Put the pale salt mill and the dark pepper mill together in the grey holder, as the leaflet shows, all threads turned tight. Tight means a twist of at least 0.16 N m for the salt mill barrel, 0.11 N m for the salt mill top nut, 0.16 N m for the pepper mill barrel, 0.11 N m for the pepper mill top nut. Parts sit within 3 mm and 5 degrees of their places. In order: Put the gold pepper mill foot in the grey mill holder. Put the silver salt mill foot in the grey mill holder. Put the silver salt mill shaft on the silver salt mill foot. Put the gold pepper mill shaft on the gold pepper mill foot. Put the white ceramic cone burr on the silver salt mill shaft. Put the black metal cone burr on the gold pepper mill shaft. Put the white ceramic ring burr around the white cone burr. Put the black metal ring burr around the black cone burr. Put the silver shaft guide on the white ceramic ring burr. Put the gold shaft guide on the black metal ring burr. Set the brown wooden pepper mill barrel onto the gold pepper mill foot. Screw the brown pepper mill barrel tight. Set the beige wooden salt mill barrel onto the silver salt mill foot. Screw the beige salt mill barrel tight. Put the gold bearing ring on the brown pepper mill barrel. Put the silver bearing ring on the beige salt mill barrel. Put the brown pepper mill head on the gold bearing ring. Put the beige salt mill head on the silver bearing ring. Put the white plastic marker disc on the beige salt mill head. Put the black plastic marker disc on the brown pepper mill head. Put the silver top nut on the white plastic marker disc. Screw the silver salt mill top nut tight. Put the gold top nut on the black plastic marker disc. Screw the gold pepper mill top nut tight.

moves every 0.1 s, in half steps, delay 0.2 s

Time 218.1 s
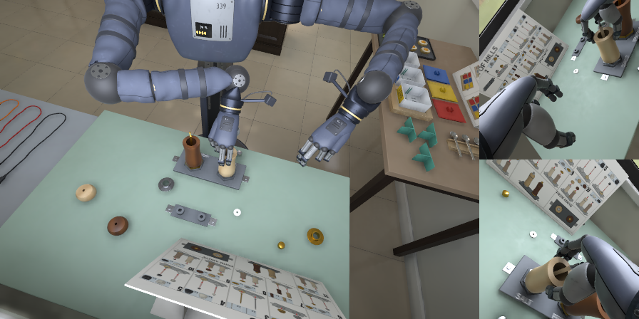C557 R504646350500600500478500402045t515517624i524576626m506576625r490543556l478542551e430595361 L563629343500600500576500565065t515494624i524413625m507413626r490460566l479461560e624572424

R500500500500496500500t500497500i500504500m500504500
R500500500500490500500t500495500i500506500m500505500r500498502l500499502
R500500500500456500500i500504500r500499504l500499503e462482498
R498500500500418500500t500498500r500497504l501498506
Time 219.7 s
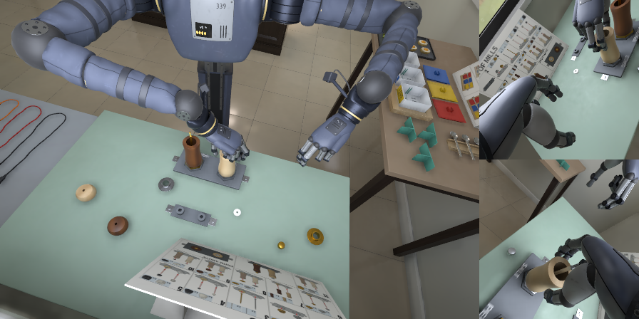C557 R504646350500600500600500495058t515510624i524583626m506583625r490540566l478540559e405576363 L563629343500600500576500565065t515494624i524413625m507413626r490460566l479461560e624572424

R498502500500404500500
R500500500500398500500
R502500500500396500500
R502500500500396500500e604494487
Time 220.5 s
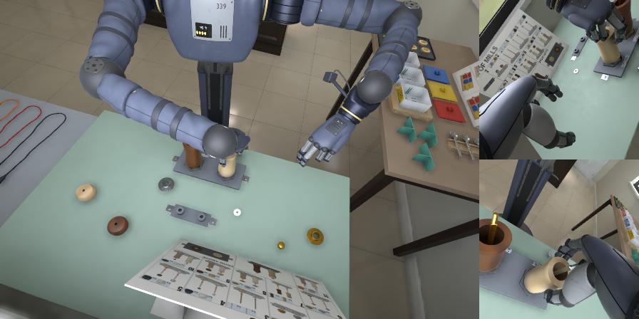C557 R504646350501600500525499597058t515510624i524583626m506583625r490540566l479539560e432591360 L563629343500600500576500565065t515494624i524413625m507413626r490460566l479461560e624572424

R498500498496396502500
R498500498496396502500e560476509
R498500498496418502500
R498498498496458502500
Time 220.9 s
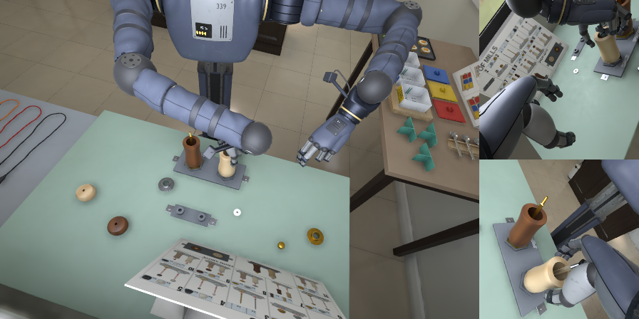C557 R504646351501600501459499591058t515510624i524583626m506583625r490540566l479539560e450588362 L563630343500600500576500565065t515494624i524413625m507413626r490460566l479461560e624572424

R498500498498488502500
hold
hold
Rt500505500i500495500m500495500
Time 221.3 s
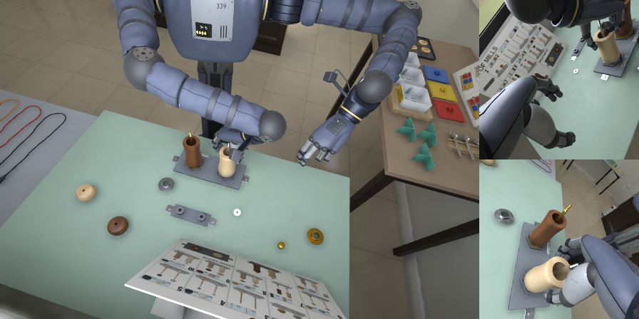C557 R504646351500600500422500563058t515510624i524583626m506583625r490540566l479539560e454585363 L563629343500600500576500565065t515494624i524413625m507413626r490460566l479461560e624572424

R500500500500502500500
R500500500500504500500i500495500m500495500
Rt500504500i500495500m500495500
R500500500500502500500t500504500i500495500m500495500
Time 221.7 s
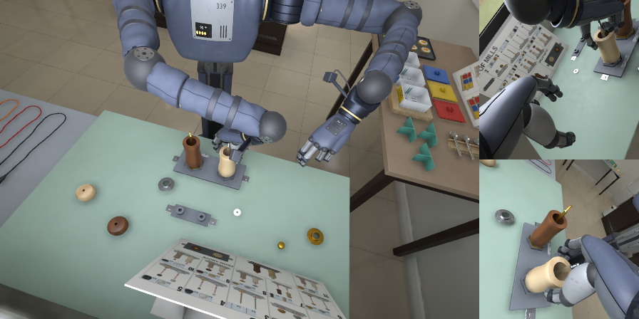C557 R504646350500600500423500563052t515513625i524580626m506580625r490540566l479539560e454585363 L563629343500600500576500565065t515494624i524413625m507413626r490460566l479461560e624572424

R500500500500502500500t500504500i500499500m500500499
R500500500498502500500t500506499i499497499m500497499l500500499
R500500500498510500500t501514498i499493499m500494498r500500497l500500498
R500500500500546500500t502520496i499489498m500489497l501500497
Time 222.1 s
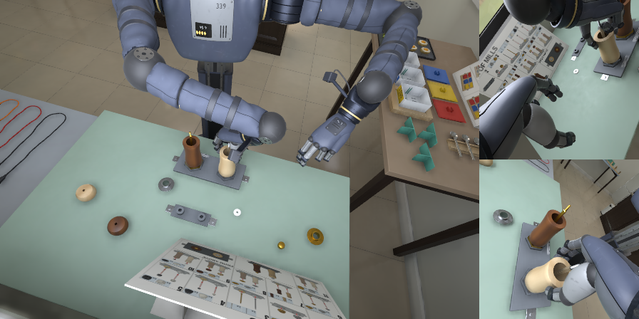C557 R504646350500600500424500565047t515515625i524577626m506577626r490540566l479539560e454585363 L563629343500600500576500565065t515494624i524413625m507413626r490460566l479461560e624572424

R500500500500584500500r500500497e464516494
R498500500500604500500t502520496i499488498m500489498r500500497l501501497
R498500500500608498500r500500497e424518487
R498500500500608498500l500500498
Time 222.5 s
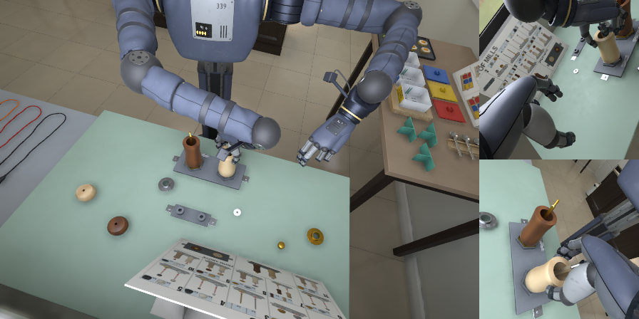C557 R504646350499600499449500586045t515517624i524577625m506577625r490540563l479539557e451587362 L563629343500600500576500565065t515494624i524413625m507413626r490460566l479461560e624572424

R500498500500608498500r500500497l500500498
R500500500500608498500e392514503
R498500500500606498500
R498500500500606500500t503520496r500501498l500501498e398498513
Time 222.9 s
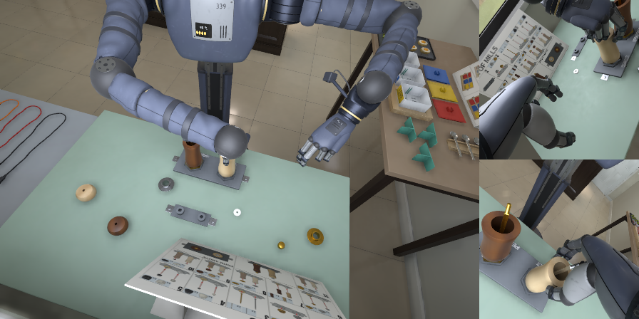C557 R504646350499600500525501597044t514517624i525576625m507576625r490540560l479540554e433592360 L563629343500600500576500565065t515494624i524413625m507413626r490460566l479461560e624572424

R500500500500606498500
R500498500498596498500e424472513
R500498500498586498500r499501499l500501499
R500500500500580500500e462456506
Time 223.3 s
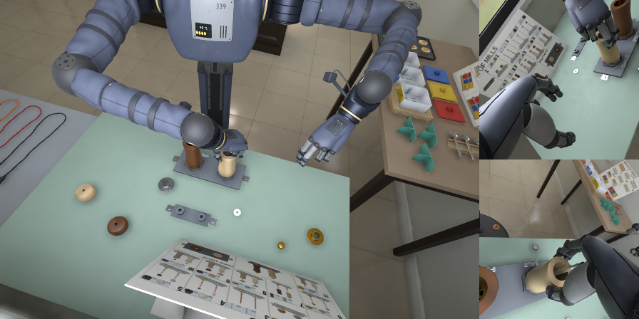C557 R504647350499600500586501551044t515517624i525576625m507576625r490541558l479541552e412591362 L563629343500600500576500565065t515494624i524413625m507413626r490460566l479461560e624572424

R500500502500576500500e470482508
R500500502500574500500r500502499e480528512
R500500502500578500500e490576518
R500500500500590500500e510604522
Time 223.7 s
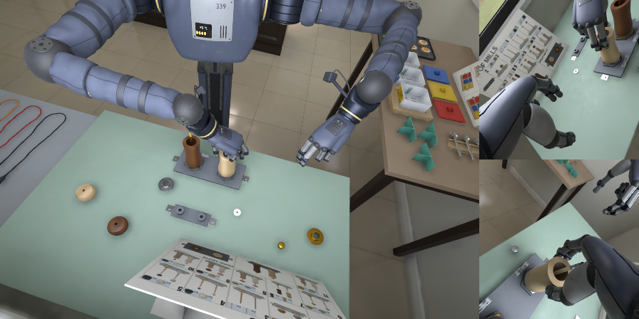C557 R504647350499600500600501493044t515517624i525576625m507576625r490541557l478541551e403585364 L563629343500600500576500565065t515494624i524413625m507413626r490460566l479461560e624572424

R500498498498586500500e522590518
R500498498498552500500
Rt507521496m499490497
hold
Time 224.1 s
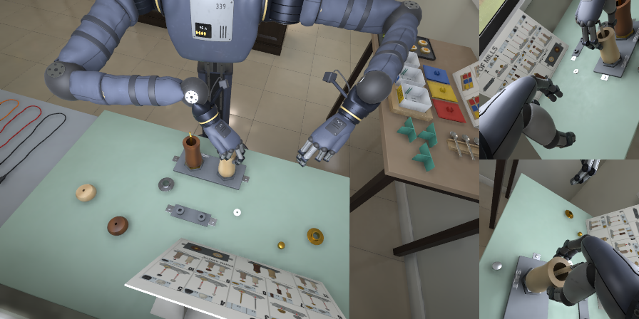C557 R504647350500600500578500438044t512517624i525576625m507576625r490543556l478542551e404602368 L563629343500600500576500565065t515494624i524413625m507413626r490460566l479461560e624572424

Rt509521496i497490498
R500498500500506500500
R500498500500520500500
R500498500500526500500t509521496
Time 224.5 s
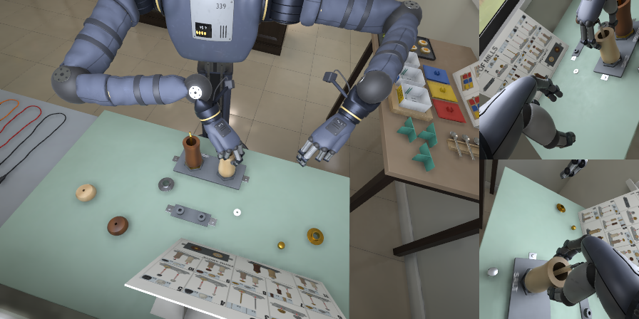C557 R504647350500600500574500433044t512517624i525575625m506576625r490543556l478542551e405604368 L563629343500600500576500565065t515494624i524413625m507413626r490460566l479461560e624572424

hold
R500498500500506500500
hold
hold
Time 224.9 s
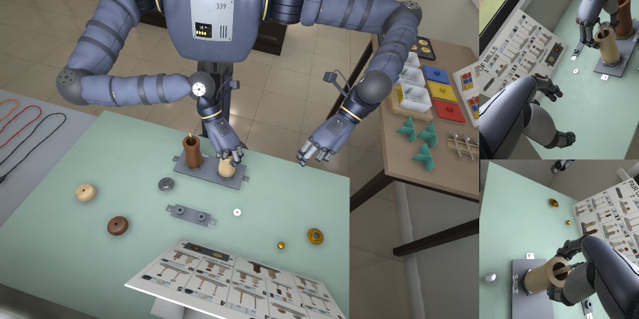C557 R504647350500600500565500424044t513517624i524575625m506575625r490543556l478542551e406605368 L563629343500600500576500565065t515494624i524413625m507413626r490460566l479461560e624572424

R500500502500516500500t510521496
R500500502500526500500
R502498502500520500500
R502498502500510500500
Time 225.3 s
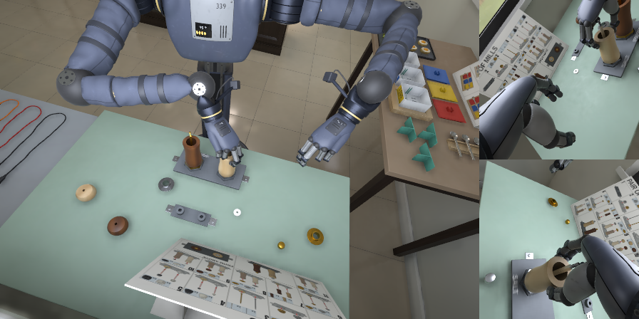C557 R504647350500600500562500422044t513517624i524576625m506575625r490543556l478542551e407606368 L563629343500600500576500565065t515494624i524413625m507413626r490460566l479461560e624572424

Rt512521496
hold
R502500502500504500500
R502500502500516500500
R502498502500526500500t513522496m499491498e522502494
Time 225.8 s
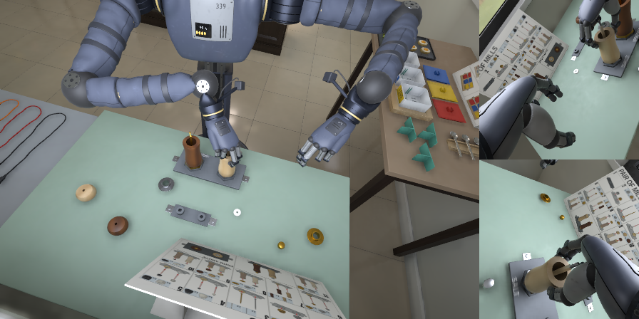C557 R504647350500600500556500417044t512517624i524576625m506575625r490543556l478542551e409607368 L563629343500600500576500565065t515494624i524413625m507413626r490460566l479461560e624572424

R502500502500522500500
hold
hold
R504500502500502502500t512516498i498491499m500494499
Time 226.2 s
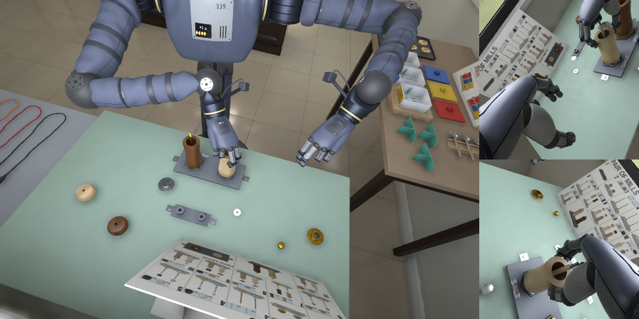C557 R504647350501600500546499411043t511517624i524576625m506575625r490543556l478542551e411607368 L563630343500600500576500565065t515494624i524413625m507413626r490460566l479461560e624572424

R504500502500500502500t504505500i499497500m500498500
Rt500499500i500501500m500501500
R502500502502500500500t500498500i500502500m500502500
Rt501497500i500503500m500504500
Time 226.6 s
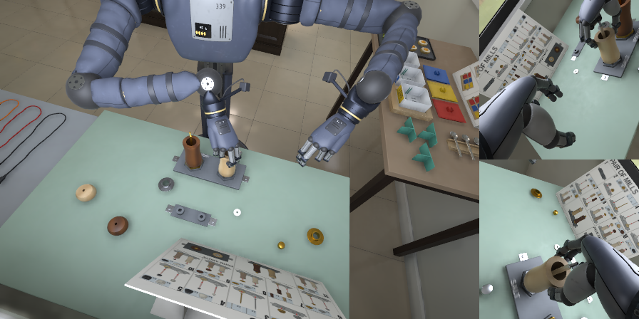C557 R504646350500600499546500411044t511516624i525576625m505574625r490543556l478542551e412607367 L563629343500600500576500565065t515494624i524413625m507413626r490460566l479461560e624572424

R500498502500496500500t501496500i500504500m500504500
R500486500500486500500t503490500i500509500m501510500r500498504l500500503
R498472500500474500500t504492500i499507500r500499503l500499503
R498464500500466500500t503495500i499505500r500498507l501498506
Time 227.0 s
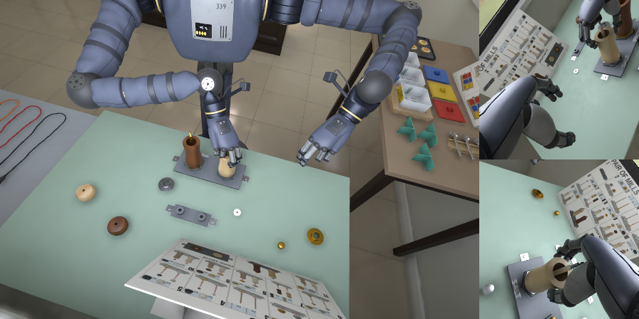C557 R504646350500600500547500412051t510513624i525579625m505578625r490543556l478542551e411607367 L563629343500600500576500565065t515494624i524413625m507413626r490460566l479461560e624572424

R498462500500464500500t502500500
R500460500500464500500t501501500r500500504l500500503
R500458500500464500500r500500502l500500502
R500460500500464500500r500500502l500500502
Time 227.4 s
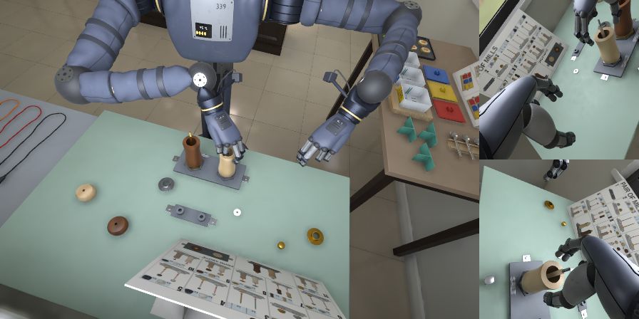C557 R504639350500600500566500425066t514506624i524586625m506586625r490541562l479540557e407602366 L563629343500600500576500565065t515494624i524413625m507413626r490460566l479461560e624572424

R500460500500464498500l501499502
R500460500502464498500r500500502e488466496
R500462500502466500500
R500476500500478500500
